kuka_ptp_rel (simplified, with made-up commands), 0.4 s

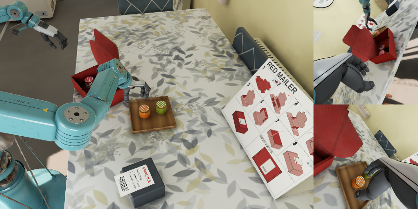R joints 69 43 -78 90 43 -61 54, 582 -226 113, -5 1 -100, 100 1 -5, 59, tips 15 10 125, 22 84 125, 4 84 125. L joints 23 59 -23 116 66 -54 -20, 473 265 162, 22 0 -98, -63 77 -14, 30, tips 15 -24 124, 21 -69 125, 4 -69 125. Torso joints 319. Base. Camera 197 -862 831, 43 55 -71, 78 -62 -1

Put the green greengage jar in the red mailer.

R: PTP_REL {A1 3.08, A2 -12.47, A3 2.31, A4 -32.98, A5 10.81, A6 10.61, A7 -21.71}
R: GRIP(59.4)
L: PTP_REL {A1 -0.04, A2 0.03, A3 0.02, A4 0.06, A5 -0.02, A6 0.02, A7 0.04}
L: GRIP(30.5)
